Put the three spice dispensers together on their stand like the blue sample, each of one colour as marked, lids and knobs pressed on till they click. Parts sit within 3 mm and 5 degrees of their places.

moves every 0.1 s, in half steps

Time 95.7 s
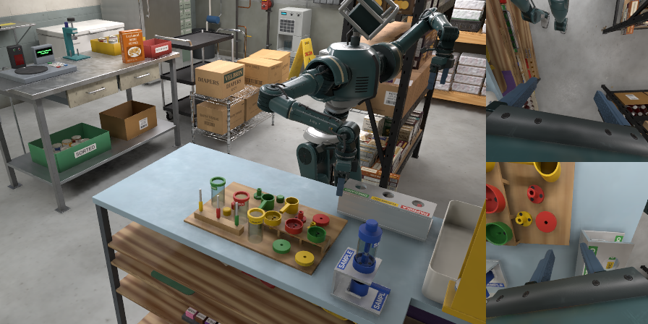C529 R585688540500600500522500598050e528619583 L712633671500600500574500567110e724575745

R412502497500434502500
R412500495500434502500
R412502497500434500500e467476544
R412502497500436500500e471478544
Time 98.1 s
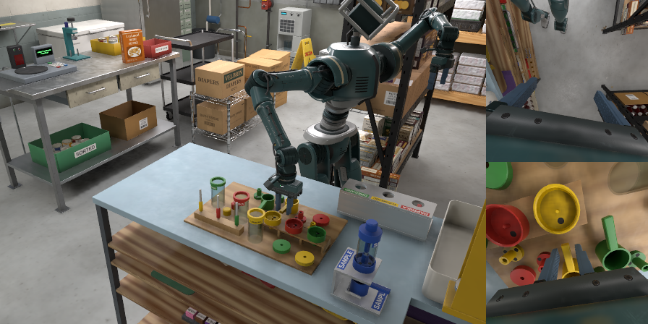C529 R539708538500600499417500556027e518611596 L712633671500600500574500567110e724574745

hold
R500500500500500500495
hold
R500500500500500500495
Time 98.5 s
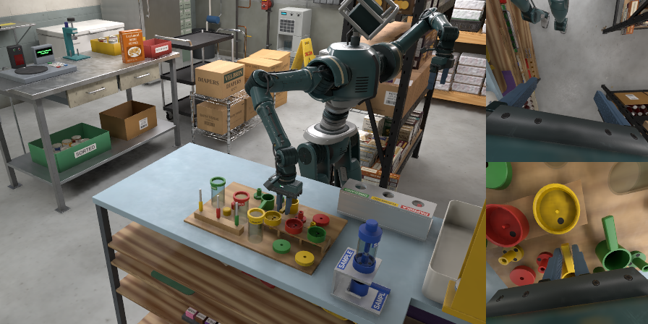C529 R539708538500600499417500556017e518611596 L712633671500600500574500567110e724574745

hold
R500500500500500500495
hold
R500500500500500500496
hold
R500500500500500500496
R500494502500502500500
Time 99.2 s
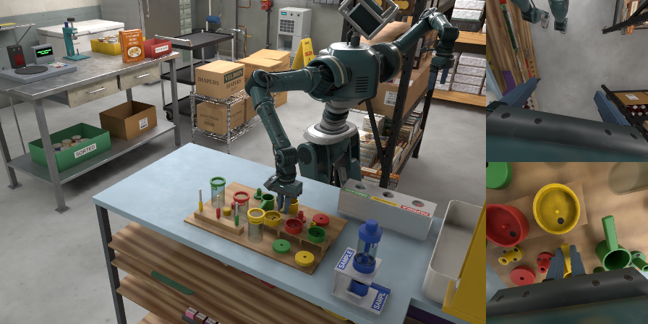C529 R539708538500600499417500556013e518611596 L712633671500600500574500567110e724574745

R508468504500508500500
R518440505500516500500
R541426512500532500500e486488527
R559424519500548500500
